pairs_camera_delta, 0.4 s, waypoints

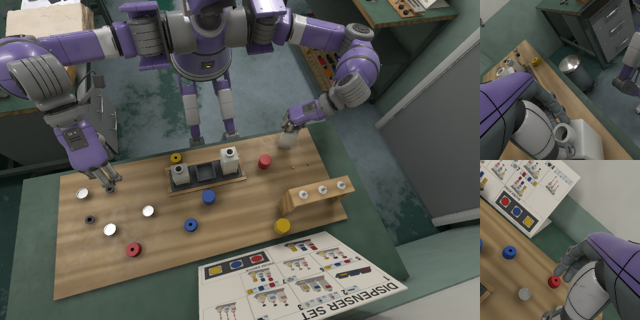R -309 17 551, -7 42 90, 42 83 -36, 50, tips 15 14 124, 24 79 125, 6 79 126, -10 40 66. L 180 -111 780, -7 43 90, 99 -5 10, 22, tips 15 -25 125, 24 -63 126, 6 -63 126, -10 -41 66. Base. Camera 766, 7 -42 -90

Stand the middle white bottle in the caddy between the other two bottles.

R: position x=+0 y=+0 z=+0 rotation rx=-0.1 ry=+0.1 rz=+0.1 grip=+1 thumb thumb_x=+0 thumb_y=-1 thumb_z=+0 index index_x=+0 index_y=+0 index_z=+0 ring ring_x=+0 ring_y=+0 ring_z=+0 | L: position x=-2 y=-6 z=-16 rotation rx=+0.2 ry=-0.8 rz=-1.8 grip=-18 thumb thumb_x=+2 thumb_y=-20 thumb_z=-6 index index_x=-2 index_y=+9 index_z=-4 middle middle_x=-1 middle_y=+10 middle_z=-5 ring ring_x=+0 ring_y=+0 ring_z=-3 | base forward=+0 left=+0 turn_left=+0.0
